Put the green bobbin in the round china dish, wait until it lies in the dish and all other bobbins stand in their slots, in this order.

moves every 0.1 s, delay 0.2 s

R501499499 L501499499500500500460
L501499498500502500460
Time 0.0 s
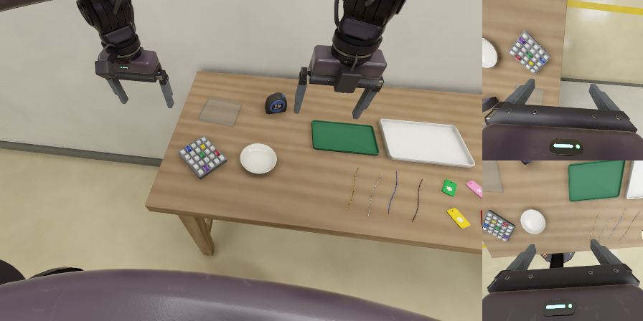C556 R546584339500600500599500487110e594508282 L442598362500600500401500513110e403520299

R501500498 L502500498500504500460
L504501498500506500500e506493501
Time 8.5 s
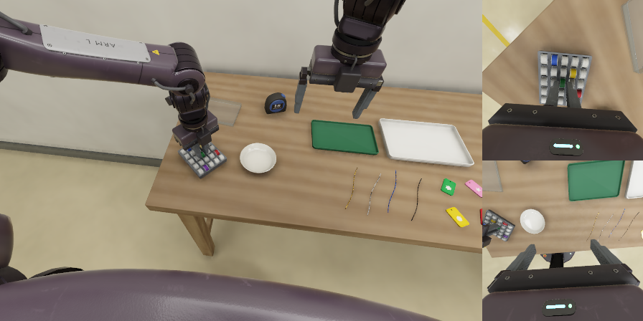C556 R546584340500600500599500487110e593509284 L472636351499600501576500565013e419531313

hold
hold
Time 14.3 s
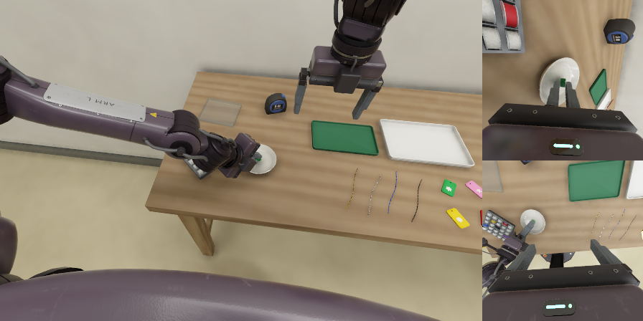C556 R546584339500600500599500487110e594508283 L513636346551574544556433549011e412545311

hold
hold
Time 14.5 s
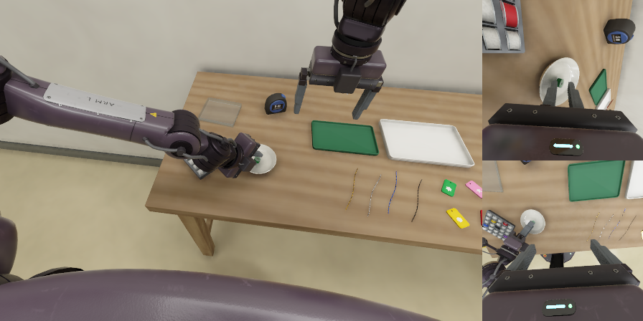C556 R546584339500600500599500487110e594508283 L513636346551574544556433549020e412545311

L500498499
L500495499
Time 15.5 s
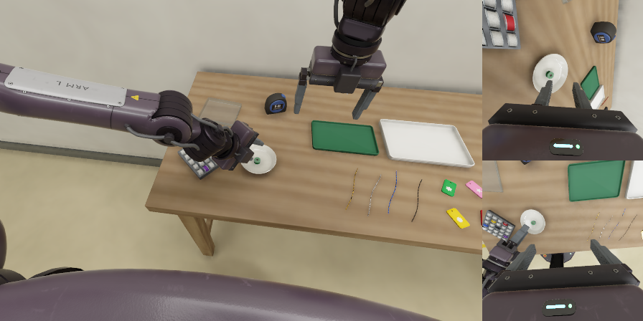C556 R546584339500600500599500487110e594508283 L510621344551574544556433548054e406536306

L497489496
hold
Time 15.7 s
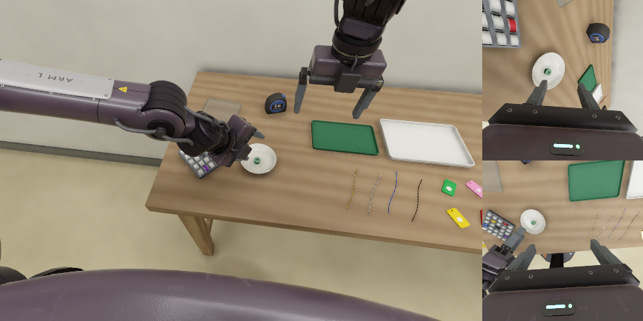C556 R546584339500600500599500487110e594508283 L509616343551574544556433548060e404534305

hold
hold
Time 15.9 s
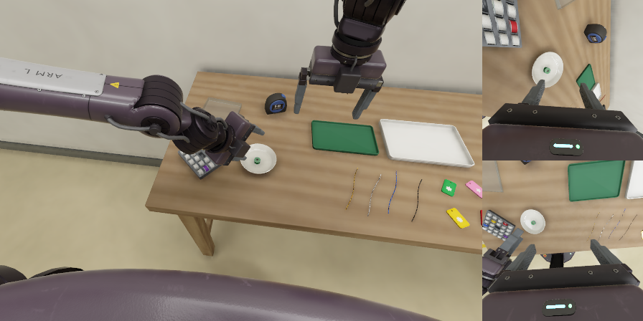C556 R546584339500600500599500487110e594508283 L509615342551574544556433549070e403534304

hold
hold
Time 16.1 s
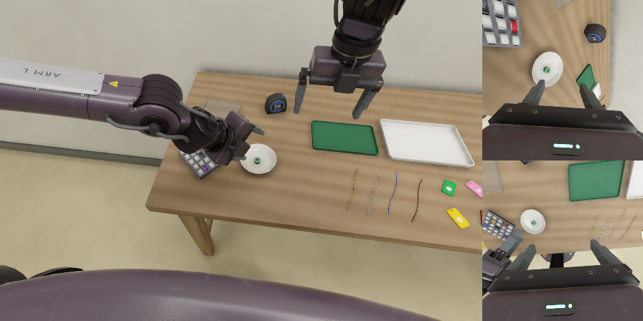C556 R546584339500600500599500487110e594508283 L509615342551574544556433549070e403534304

hold
hold
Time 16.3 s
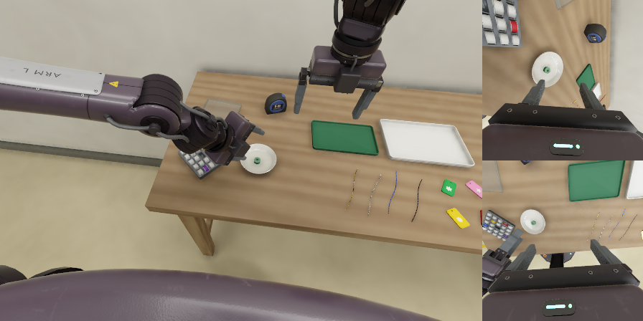C556 R546584339500600500599500487110e594508283 L509615342551574544556433549070e403534304

hold
hold
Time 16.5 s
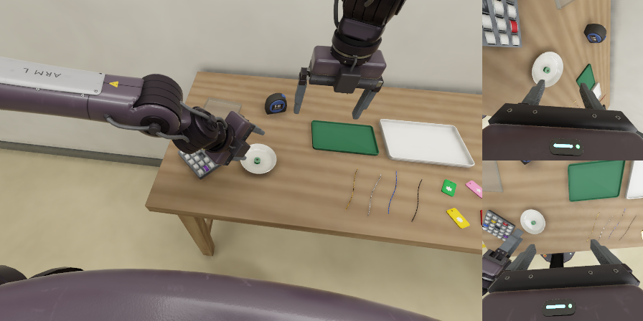C556 R546584339500600500599500487110e594508283 L509615342551574544556433549070e403534304

hold
hold
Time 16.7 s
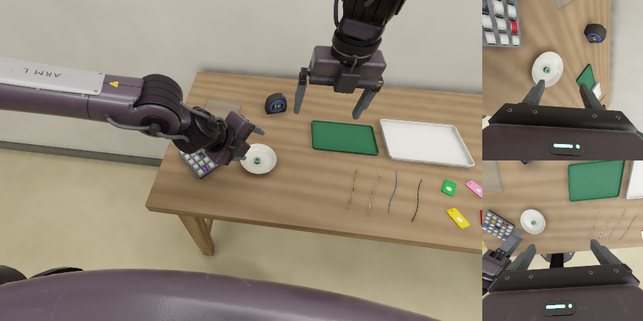C556 R546584339500600500599500487110e594508283 L509615342551574544556433549070e403534304

L500499499
hold
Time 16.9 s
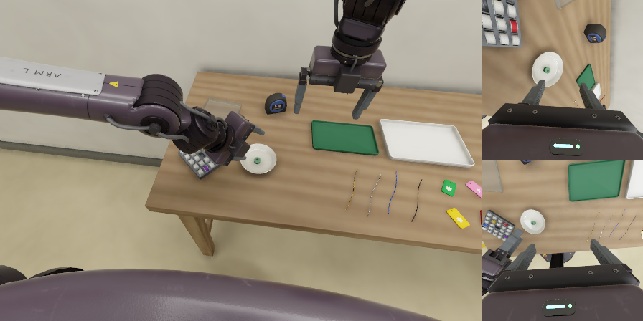C556 R546584339500600500599500487110e594508283 L509615342551574544556433549070e403534304

hold
hold
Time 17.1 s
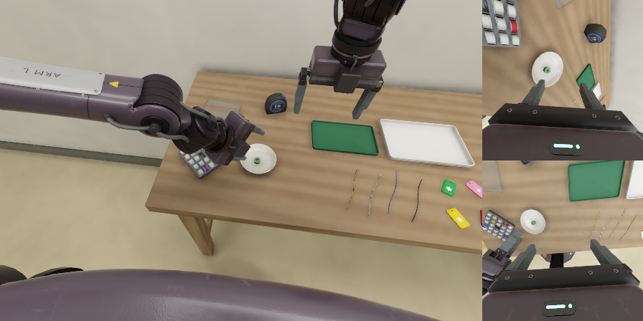C556 R546584339500600500599500487110e594508283 L509615342551574544556433549070e403534304

hold
hold
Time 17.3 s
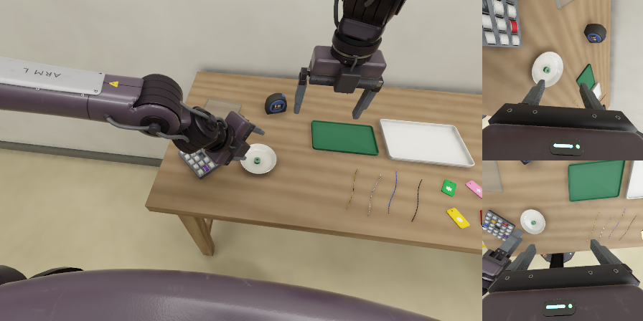C556 R546584339500600500599500487110e594508283 L509615342551574544556433549070e403534304

hold
hold
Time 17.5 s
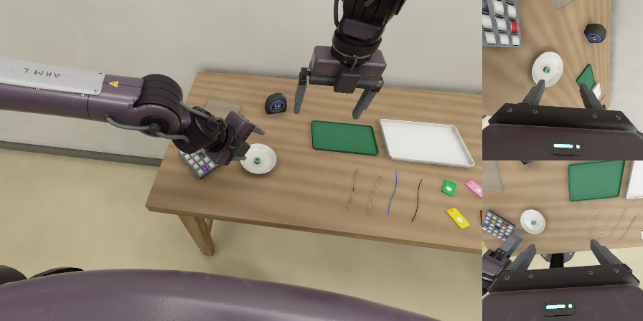C556 R546584339500600500599500487110e594508283 L509615342551574544556433549070e403534304

done
